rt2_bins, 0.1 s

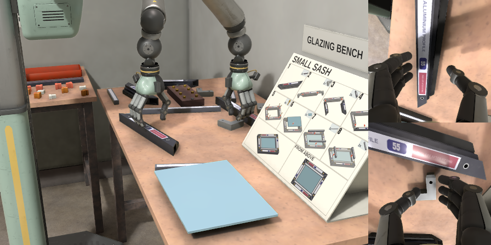R 616 -144 51, -1 0 -100, 41 -91 0, 34, tips 0 -27 145, 23 25 146, 0 25 146, -23 25 146. L 321 -123 60, -1 1 -100, 96 27 -1, 67, tips 0 43 145, 23 -42 147, 0 -42 147, -23 -42 147. Base. Camera 28 -1433 548, 28 89 -35, 95 -30 -1

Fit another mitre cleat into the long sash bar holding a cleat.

0 129 127 122 128 127 126 184 128 128 128 128 128 128 128 128 128 128 128 128 128 128 128 128 128 128 117 128 128 128 128 128 128 128 128 128 128 128 128 128 128 128
